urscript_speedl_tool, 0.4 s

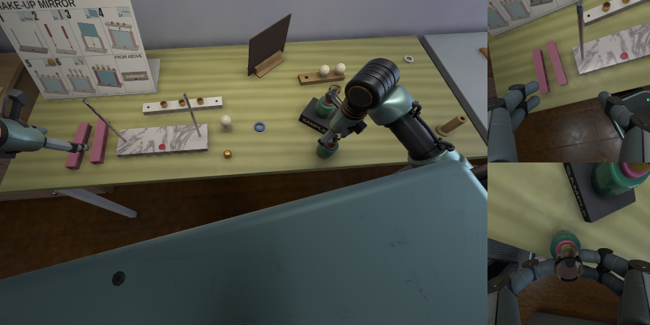R 270 532 325, 11 99 10, 83 -15 53, 26, tips 0 -23 129, 12 20 131, -12 20 131. L -434 428 250, -8 90 42, 96 19 -22, 82, tips 0 50 145, 12 -49 146, -12 -49 146. Base. Camera 631, 0 91 42, 100 0 0

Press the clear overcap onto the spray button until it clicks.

speedl(in_tool([0.000, 0.003, 0.007, 0.28, -0.10, -0.01]), a=5) # right
rq_move(233) # right
set_thumb([0.000, 0.000, 0.000]) # right
set_index([0.000, 0.000, 0.000]) # right
set_middle([0.000, 0.000, 0.000]) # right
speedl(in_tool([0.000, 0.000, 0.000, 0.00, 0.00, 0.00]), a=5) # left
rq_move(89) # left
set_thumb([0.000, 0.000, 0.000]) # left
set_index([0.000, 0.000, 0.000]) # left
set_middle([0.000, 0.000, 0.000]) # left
set_base([0.000, 0.000, 0.000])
